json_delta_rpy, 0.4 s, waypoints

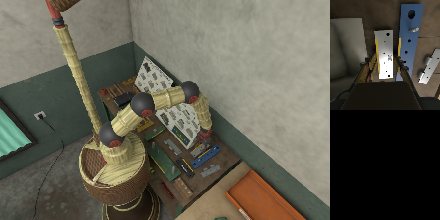R 612 -27 845, 1 0 -100, 23 -97 0, 50. Base. Camera 25 -595 2173, 29 58 -76, 91 -42 3

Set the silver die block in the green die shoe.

{"arm": {"position": {"x": 0.1, "y": 0.7, "z": -0.6}, "rotation": {"roll": 0.0, "pitch": 0.1, "yaw": 0.2}, "grip": 0.30}}
